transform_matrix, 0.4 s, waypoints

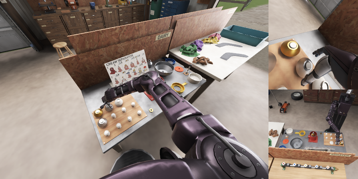R 534 62 62, -8 -4 -100, 87 49 -9, 81, tips 13 -8 104, 20 87 105, 5 87 105, -9 34 55, -18 33 50. Base. Head -18 50. Camera 125 -25 679, 61 -20 -77, -31 -95 0
matrix: -0.495 0.865 -0.077 0.534 0.869 0.494 -0.039 0.062 0.004 -0.086 -0.996 0.062; gripper: 0.081; thumb: 0.013 -0.008 0.104; index: 0.020 0.087 0.105; middle: 0.005 0.087 0.105; ring: -0.009 0.034 0.055; little: -0.018 0.033 0.050
base: 0.000 0.000 0.000
head: -0.313 0.873

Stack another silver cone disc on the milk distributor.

matrix: -0.496 0.865 -0.077 0.534 0.869 0.494 -0.039 0.061 0.004 -0.086 -0.996 0.015
